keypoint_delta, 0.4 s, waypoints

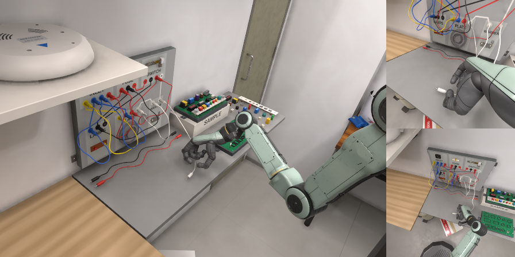R 104 755 868, -23 87 -43, -88 0 47, 9, tips 22 36 128, 23 76 130, 8 52 90, -13 48 80. Base. Camera 790, 7 55 83, 99 -13 0

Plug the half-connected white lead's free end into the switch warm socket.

R491539482493499502502499499t500500500i500500500m500500500r500500500 B500500500
